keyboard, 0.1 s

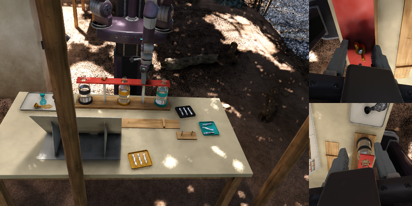R -491 735 1233, 0 100 0, -40 0 92, 50. L 25 869 1318, 0 100 0, -24 0 -97, 46. Base. Camera 1071, 6 62 78, 100 -10 0

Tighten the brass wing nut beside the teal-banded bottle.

L> f1
